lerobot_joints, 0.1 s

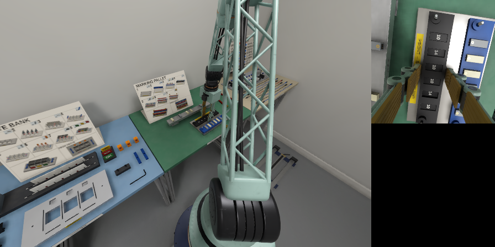R joints 38 38 119 0 23 -130, 551 -406 42, 0 0 -100, -100 -4 0, 56. Torso joints 146. Camera 45 162 717, 56 -41 -71, -59 -81 0
{"j1.pos": 38.0, "j2.pos": 38.2, "j3.pos": 119.1, "j4.pos": 0.0, "j5.pos": 22.7, "j6.pos": -130.5, "grip.pos": 32, "t1.pos": 145.7}

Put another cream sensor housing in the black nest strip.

{"j1.pos": 37.9, "j2.pos": 37.4, "j3.pos": 118.9, "j4.pos": 0.0, "j5.pos": 23.7, "j6.pos": -130.4, "grip.pos": 35, "t1.pos": 145.7}
